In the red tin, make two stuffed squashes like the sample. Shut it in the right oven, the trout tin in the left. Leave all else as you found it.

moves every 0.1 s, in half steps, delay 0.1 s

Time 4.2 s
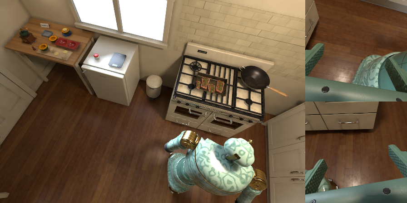C564 R735937268518564575598487487110e682849207 L640931340575563480474500403110e553857311

B500458503
B500460502
B501462502
B501465502
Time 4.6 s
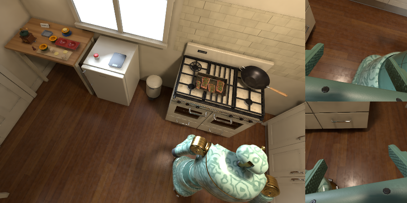C564 R751937260518564575598487488110e698849198 L655931331575563481475500403110e568857302

B501467502
B500469502
B500471502
B500474502
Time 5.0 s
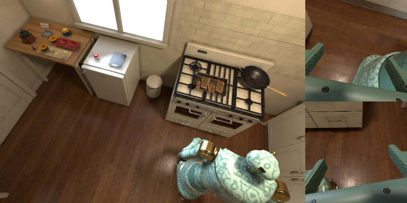C564 R763937254517564575598487489110e710849192 L667931324575563481476500403110e580857294

B501477502
B501480501
B500482501
B500485501
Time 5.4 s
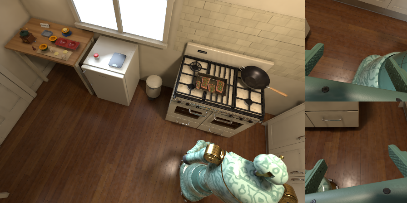C564 R772937250517564575598487489110e719849187 L675931320575563482476500403110e588857290

B500488501
B500490501
B500493500
hold
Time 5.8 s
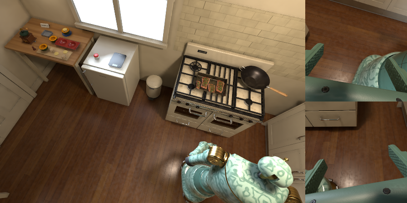C564 R776937247517564575599487489110e723849185 L679931317575563482476500403110e592857287

hold
hold
hold
R500506500e500506500 L500506500e498506504
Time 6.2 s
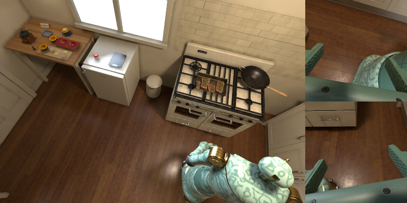C564 R777937247517564575598487489110e723849185 L679931317576563482476500403110e592857287

R500516500e500514500 L500514500e495514508
R500522500e500522500 L500522500e493520509
R500528500e500528500 L500528500e493528509
R500536498e500534502 L500536500e495534510
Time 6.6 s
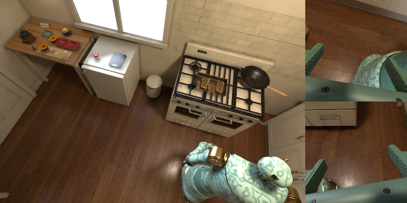C564 R777941247517564575598487489110e723853186 L679935317575563482476500403110e591861289

R500544498e501540506 L500544500e497538510
R500548500e501544510 L500550500e501540510
R498550502e501544510 L500550500e501540508
R500546500e501542508 L498546500e499540508
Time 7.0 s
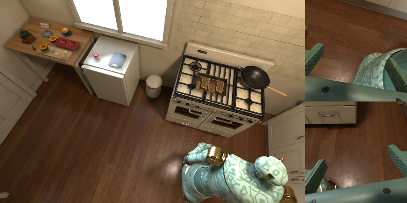C564 R777951247517564575599487489110e723863188 L679945317575563482476500403110e591870291

R500542498e500540504 L498542498e497538508
R500540500e500538502 L500540500e497538506
R500540500e500538502 L500540500e497538506
R500542500e500540504 L500542500e497540508
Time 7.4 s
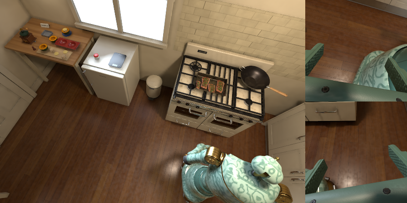C564 R776961247517564575599487489110e723871189 L679955317575563482476500403110e590878293

R500544500e499540506 L500542500e497540508
R500540500e500538504 L500540500e497540506
R500540498498500500500e500538504 L500540500e499538506
R498540498e500538504 L500540500e499538506
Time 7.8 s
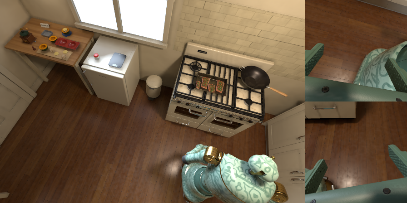C564 R777970247517564575599487489110e723880190 L679964317575563482476500403110e590887294

R500538500e502538504 L500538500e497538506
R500538500e502538504 L498538498e495538508
R500540500e501540508 L498542498498500500500e497538508
R500540500e501538508 L500542500e499538508
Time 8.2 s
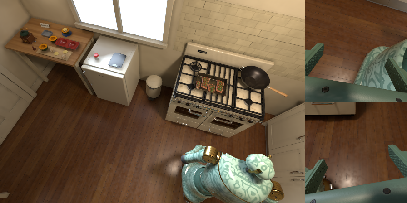C564 R776979246517565574599487489110e723888191 L679973316575563481476500403110e589895296

R500538500e501538506 L500538500e497538506
R500540500e501538506 L500538500e497538506
R500542500e503540510 L500544500e499538506
R500540500e501538508 L500540500e499536508
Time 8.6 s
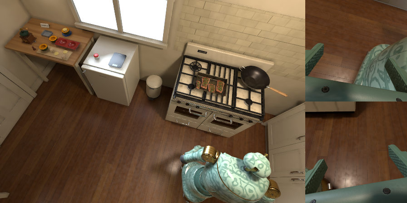C564 R776988246517565574599487489110e724897193 L679982316575563481476499403110e589904297

R498540500e501538508 L500540500e497536508
R498540500e501538508 L500540500e497538508
R500540500e501538508 L500540500e497538508
R500540500e501538510 L500540500e497536508
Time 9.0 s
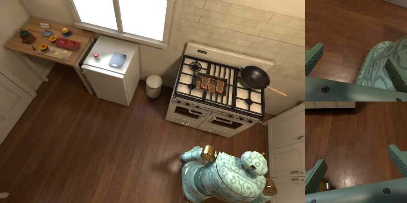C564 R776997246517565574599487489110e724905194 L679991316575563481476499403110e589912299

R500538500e501538510 L500538500e497536508
R500538500e501538508 L500538500e497536508
R502540500e503538510 L500540500e499536510
R502540500e503538510 L500540500e499536510
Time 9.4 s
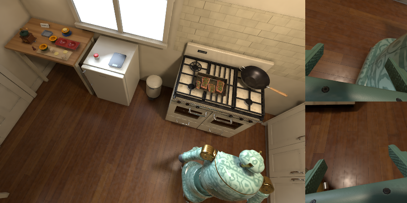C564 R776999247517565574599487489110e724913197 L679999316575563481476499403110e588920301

R500540500e503538510 L500538502e497536512
R498536500e501536508 L500536502502500500500e495534512
R500528502502500500500e500532504 L500530500e493532511
R500520502e498524502 L500520500e493524511
